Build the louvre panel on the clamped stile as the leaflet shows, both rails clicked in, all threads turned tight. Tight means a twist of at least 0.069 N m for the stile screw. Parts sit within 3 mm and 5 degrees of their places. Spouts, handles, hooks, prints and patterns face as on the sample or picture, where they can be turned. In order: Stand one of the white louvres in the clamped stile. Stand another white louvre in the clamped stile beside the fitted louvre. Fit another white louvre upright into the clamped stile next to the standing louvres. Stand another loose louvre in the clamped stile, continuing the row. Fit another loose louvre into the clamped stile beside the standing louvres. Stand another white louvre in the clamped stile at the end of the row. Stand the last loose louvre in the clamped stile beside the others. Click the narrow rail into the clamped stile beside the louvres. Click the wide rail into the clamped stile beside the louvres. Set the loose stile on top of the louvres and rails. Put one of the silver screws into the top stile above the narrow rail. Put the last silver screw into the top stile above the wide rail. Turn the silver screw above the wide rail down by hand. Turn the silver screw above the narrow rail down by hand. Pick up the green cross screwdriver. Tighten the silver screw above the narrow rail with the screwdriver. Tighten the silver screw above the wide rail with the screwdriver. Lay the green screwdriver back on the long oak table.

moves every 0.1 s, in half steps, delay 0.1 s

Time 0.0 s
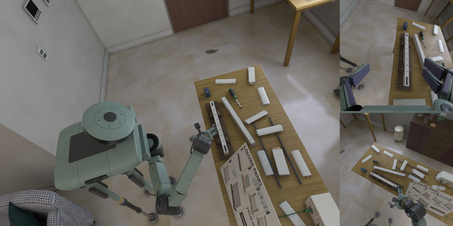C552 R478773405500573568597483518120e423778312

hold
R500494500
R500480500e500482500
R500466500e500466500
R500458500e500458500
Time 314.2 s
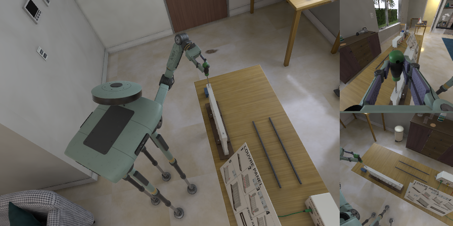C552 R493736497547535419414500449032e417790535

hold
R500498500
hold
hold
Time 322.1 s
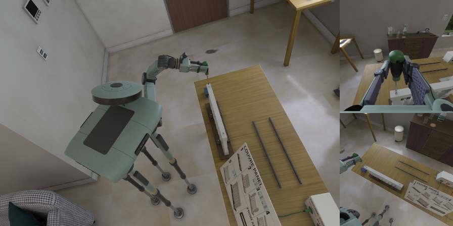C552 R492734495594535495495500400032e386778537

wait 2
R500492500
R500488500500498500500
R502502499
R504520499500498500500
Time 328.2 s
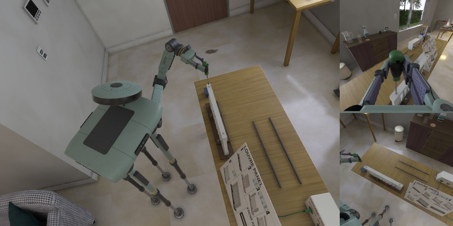C552 R493734496572534439435500424032e403791537

R500492500501494502500
R500484500501486502500e491482502
R499484496503472503500e474476503
R499490496503460503500
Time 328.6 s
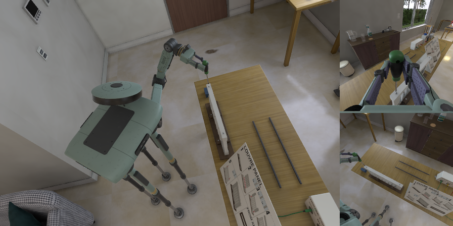C552 R493732496577536448444500417032e401787538

R499498496500452503500
R499504496497452503500
R500504497495450504500
R500502497496450501500
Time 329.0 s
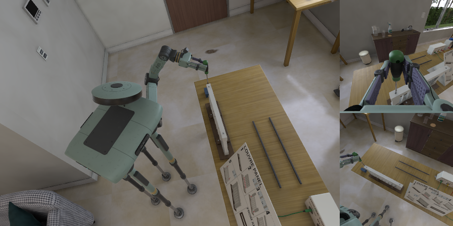C552 R493732495589538475474498403032e390781538

R500504497496450498500e457434485
R500504497497450497500
R499506496500452497500
R499510496505458496500
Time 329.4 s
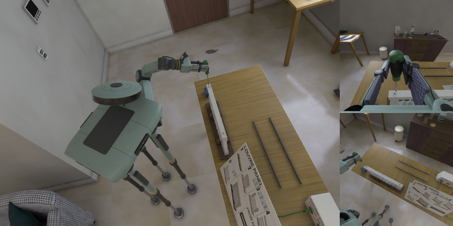C552 R493733495592536514517496401032e379762533

R497512497506468498500
R499514498504482499500
R500510500503492500500
hold
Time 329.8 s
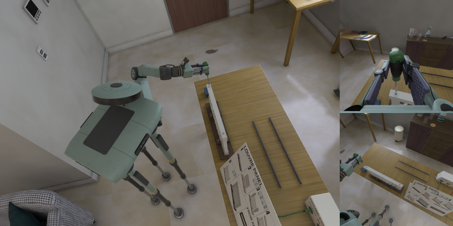C552 R493735494589534530532500405032e377753530

hold
hold
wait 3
R499502498
R497506500
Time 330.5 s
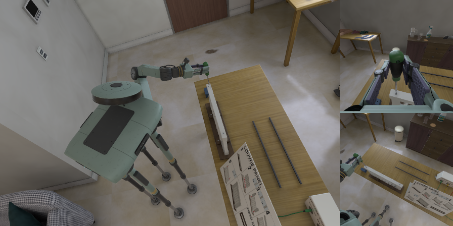C552 R493735494589534531533500406032e377753530

R497510500
R497510500
R500510500498500501500
R500510500
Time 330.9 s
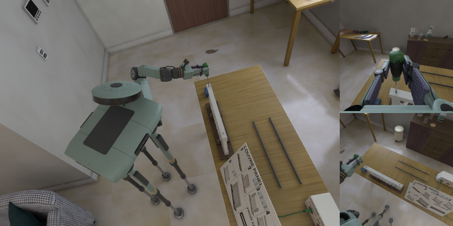C552 R492737494589534531533500406032e377754530

R500512500
R500510500
R500500500
hold
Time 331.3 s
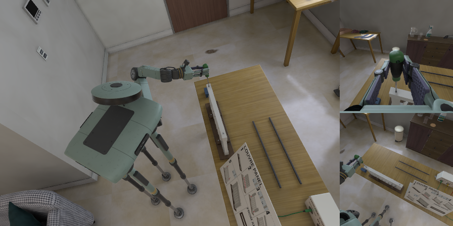C552 R492739494589534531533500406032e376754531

hold
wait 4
R500504500
R500508500500502500500
R500510500500516500500
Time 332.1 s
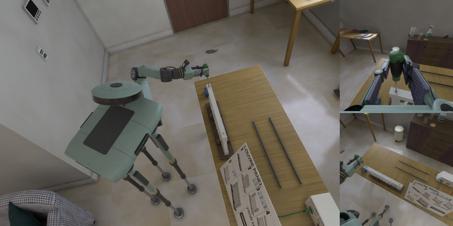C552 R492739494589534531533500406032e376755531

R500510503500528503500
R502510506497534503500
R501510504500536503500
R503510503500534503500
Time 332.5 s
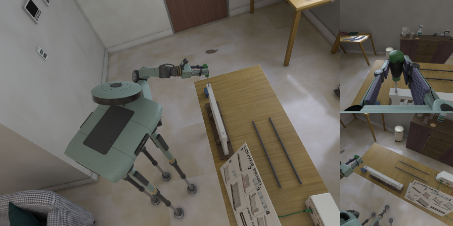C552 R492739494593534515516499401032e375766534

R503510503500534503500
R503510503500536503500
R503510503500536503500
R504510505500536503500
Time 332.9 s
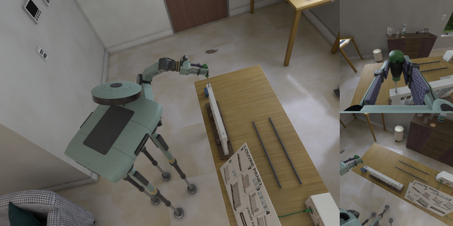C552 R492739495594534491490500400032e378779536

R504510505500534503500
R503510503500536503500
R504510502501534502500
R504510502501520502500
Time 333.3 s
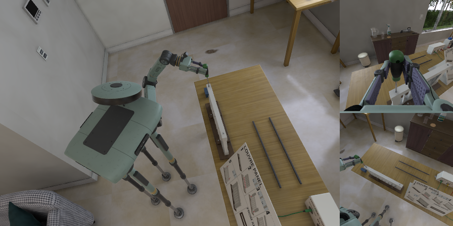C552 R492739496587534463461500408032e387790537

hold
hold
R503510497501488504500
R503510497500476503500
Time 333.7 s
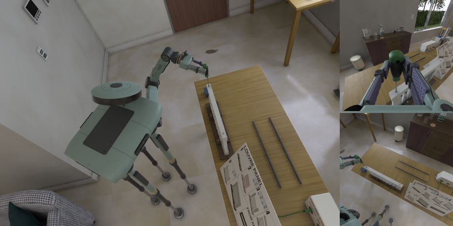C552 R492739496585533460457500410032e387790537

R502510499501482502500
hold
R503504500
R503496500
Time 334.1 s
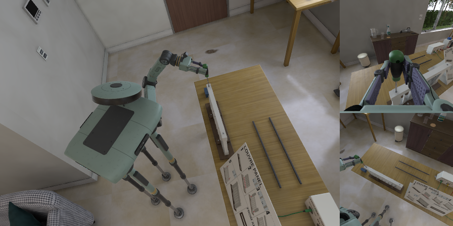C552 R492739496589533469467500406032e384788537

R503486500
R500476500
R500478500
R500484500
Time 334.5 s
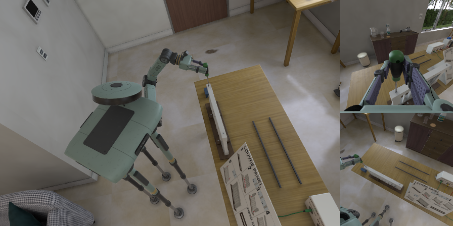C552 R492736496588535469467500406032e385785537

R500490500
hold
hold
hold
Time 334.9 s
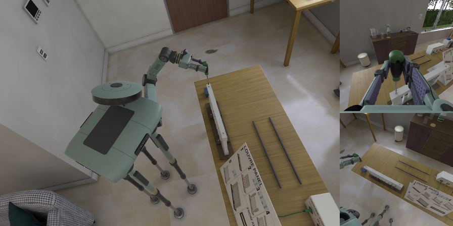C552 R492734496588535469467500406032e385783537

hold
B501502500
B505509500
B510519500
B514527500
B516532499
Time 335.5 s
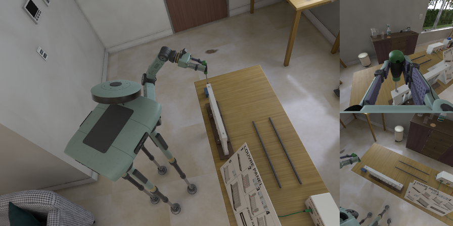C552 R489734501588535469467500406032e381783544

B516532499
B514528499
B510521500
B506511500
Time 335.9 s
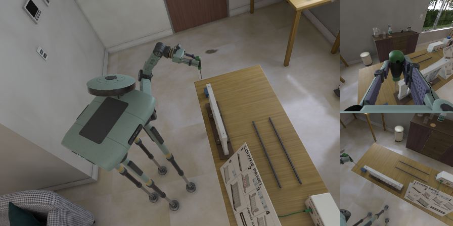C552 R481734512588534468466500406032e375783554

hold
hold
hold
hold
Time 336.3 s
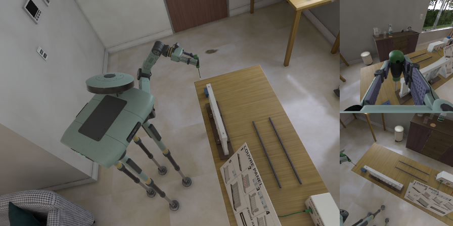C552 R480734514588535468466500406032e373783556

hold
hold
R506496488501496502500
R514492473504492502500
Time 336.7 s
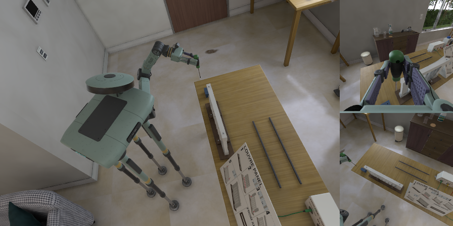C552 R480734514588535469467500406032e373783556

R527488450505484503500
R536484430505480503500
R542484418505484503500
R546486411504488502500
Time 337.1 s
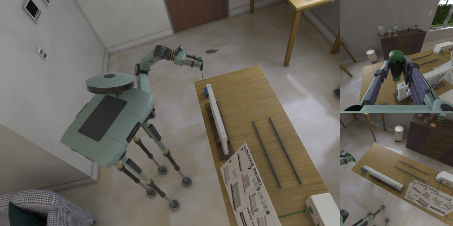C552 R487731502590538481478503402032e374769555

R546490411501492502500e552418476
R544492411
R543494406498502501500
R539496405497506500500e589470477
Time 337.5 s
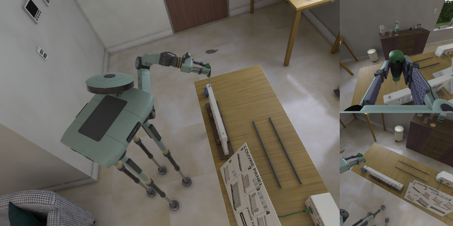C552 R497729482590540485483504402032e385750550

R535498403497508500500e616500481
R532502402497508500500e619508476
R526502402496508498500e609508469
R521502401496510498500e604510463
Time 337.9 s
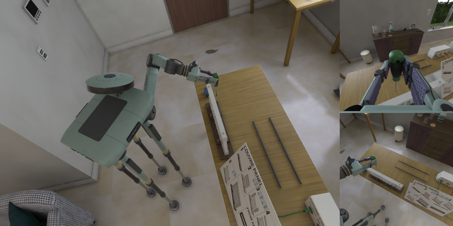C552 R504729461589540480477502403032e407746544

R515504401497512500500e590504458
R511506399497512497500e586506451
R502504398497510497500e579506449
R498508399497510497500e580510443
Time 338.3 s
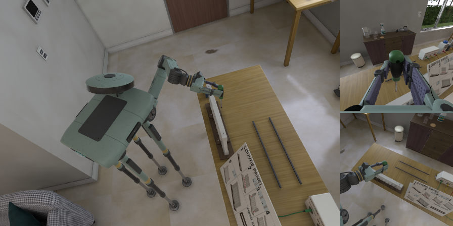C552 R508730438588538472469500405032e428747535

R494508397497512497500e569502439
R490510398499510498500e565502437
R483512406499508498500e559506437
R481516415499508496500e546502442
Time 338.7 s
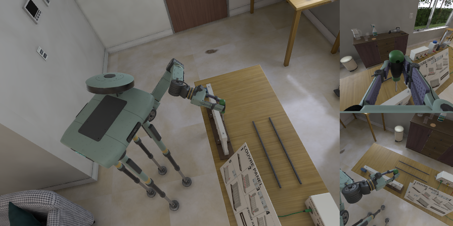C552 R506732416586537465462499407032e444748521

R485516443e536510458
R488514466e532522469
R496510485500502500500e520520484
hold
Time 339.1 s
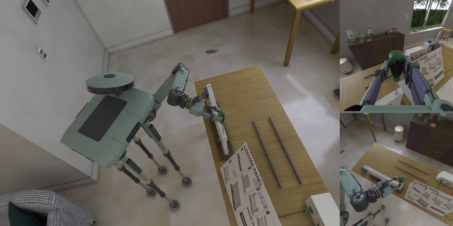C552 R503735404586535462460499409032e453750511

hold
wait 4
R498502501
R498504501
R498506501
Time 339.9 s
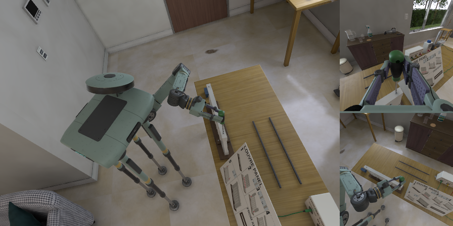C552 R503736405586535462459500409032e454751511

R497508500499500498500
R497508500
R498510501
R498510501
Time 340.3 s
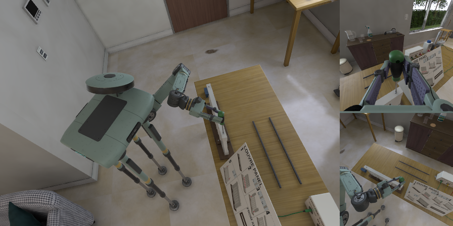C552 R502737405586534462459499409032e454752511

R500508500
R500508500
R500508500
R500500500
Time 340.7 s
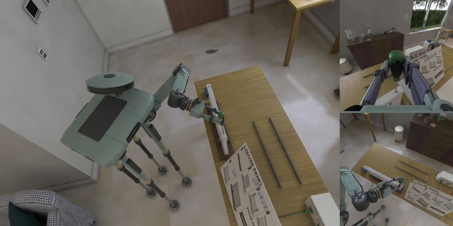C552 R502739405586534462459500409032e454753512

R502500499
hold
hold
hold
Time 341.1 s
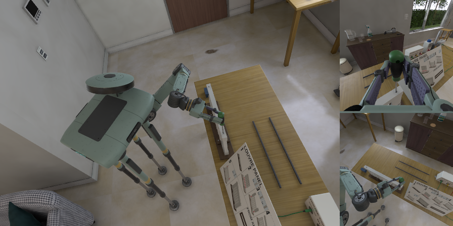C552 R502739405586534462459500409032e454753512

hold
R500504500
R500508500500502500500
R503510500500514500500
R503510500501528502500
R504508502501534502500
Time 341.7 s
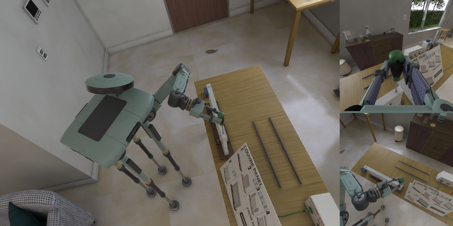C552 R502739405584534458455500411032e454755513

R504508502501534502500
R504508502501534502500
R504508502501536502500
R504508502501536502500
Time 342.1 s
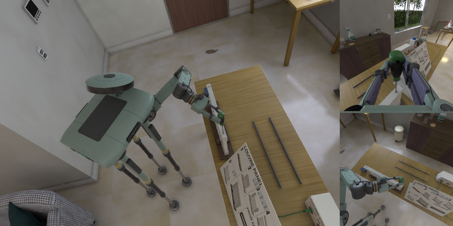C552 R503739405569534436432500426032e454769520

R504508502501536502500
R506508501501536502500
R506508501501536502500
R506508501501536502500
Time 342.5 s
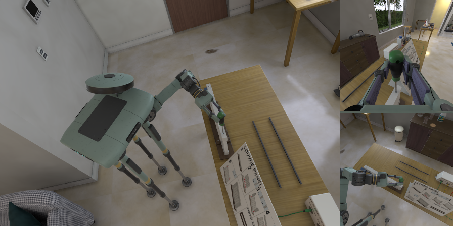C552 R503739406553534422417500444032e454777521

R503508500500534500500
R503508500500522500500
hold
hold
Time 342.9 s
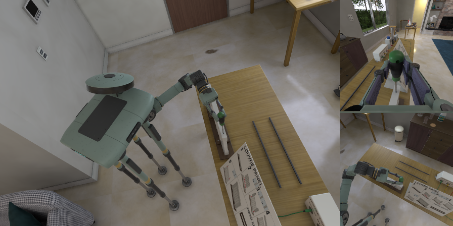C552 R504739406535533412407499463032e457783518

hold
R500508497503488500500
R499508496503476500500e492484512
R499508498500482500500e493490508
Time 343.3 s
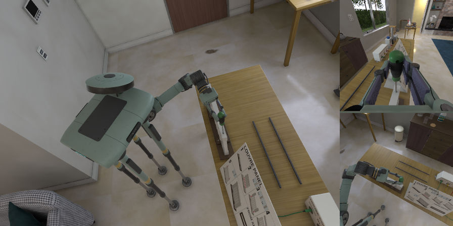C552 R504739406537533413408499460032e456782519

R502508499
R503502497501500502500
R503494497
R502484499
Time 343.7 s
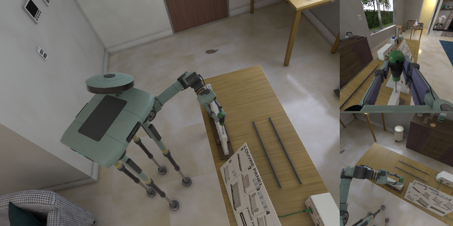C552 R503739406544534417412500453032e456780520

R498476501
R498478501
R500484500
R502492499
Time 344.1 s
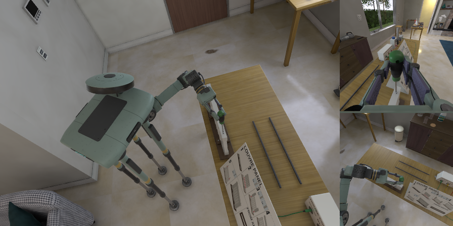C552 R503735406544534417412500453032e456777519

R500496500
hold
R500500500
hold
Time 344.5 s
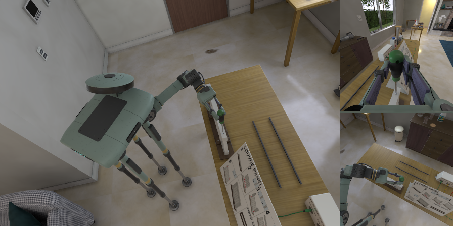C552 R503734406544534417412500453032e456776518

hold
R503494503498498507500
R506486508495498517500
R520480525491496530500
R535478544488494543500
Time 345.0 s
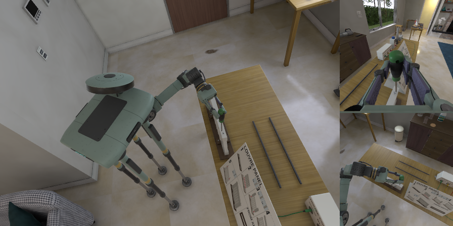C552 R505732407542536417413490452032e456775518

R546484560488492548500
R555494571487486551500
R557508577489482550500e495496507
R558518582491478549500e495502507
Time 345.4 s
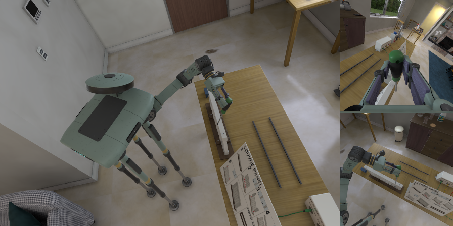C552 R515729421534542416427455448032e456772518

R555530581491474549500e490500513
R550540581492472548500
R542550581495468545500
R536558579497466544500
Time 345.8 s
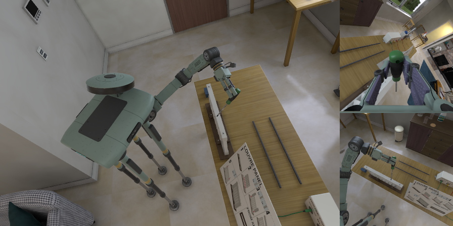C552 R527737439533549419459430441032e454772521

R533564579498464542500
R529568577498464542500
R522570572500464541500
R518574573500462541500
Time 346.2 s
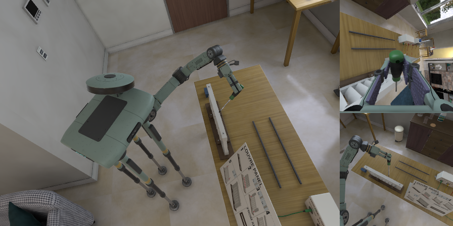C552 R534753458537560429506422438032e447774529

R515576573501462540500e479514522
R512578572501462540500
R510578569503462539500
R507578569502460537500
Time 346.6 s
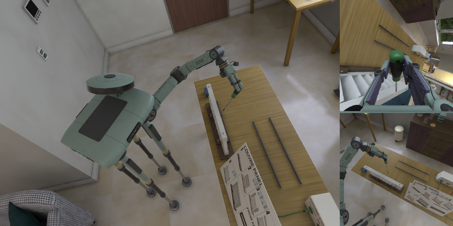C552 R537768472536570439542429444032e444776533

R504580569503460536500
R503580567503462536500
R500580567502462534500
R497580567504462533500
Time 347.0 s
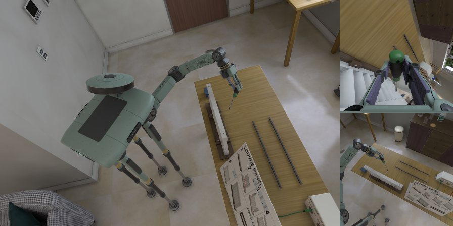C552 R538786487532581450574446460032e440777536

R497582569504462533500
R497582567504464530500
R494584566504464530500e500520503
R493580565504464527500
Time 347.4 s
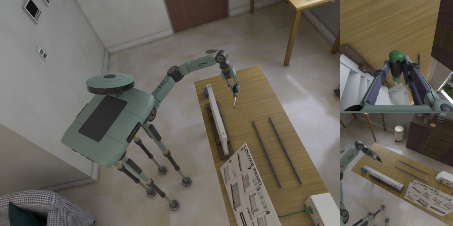C552 R537805502524589461593467484032e437780538

R493580565504464527500
R493582565504464527500
R494580559503466526500
R493572552503470523500
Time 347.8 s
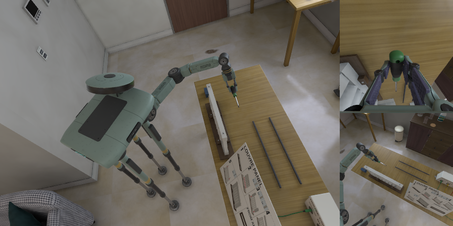C552 R535823516515594468599488510032e438784538

R493552536504476517500
R497532518503482510500
R499514506502490506500
hold
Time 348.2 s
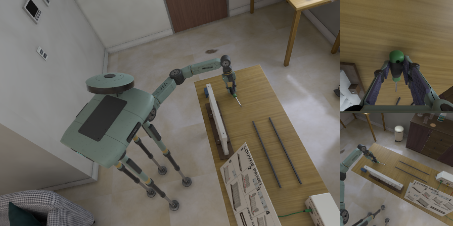C552 R534833523509596472596499527032e439786537

hold
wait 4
R500502500
R500506500
R500508500
